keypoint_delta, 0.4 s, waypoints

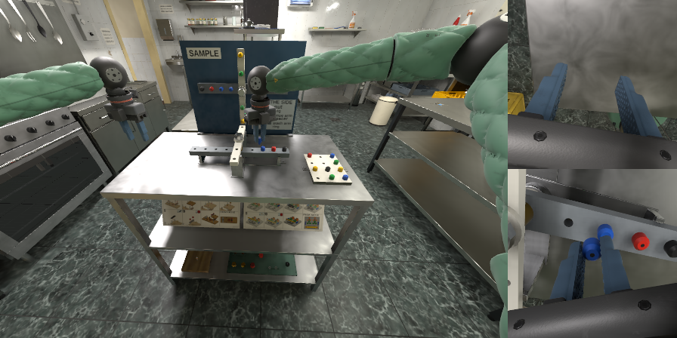R 24 315 617, 0 100 -1, 91 0 42, 17. L -433 289 578, 0 100 0, 99 0 -15, 50. Camera 431, 0 61 80, 100 0 0

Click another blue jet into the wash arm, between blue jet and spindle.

R471514503515500507483500494 L501499500
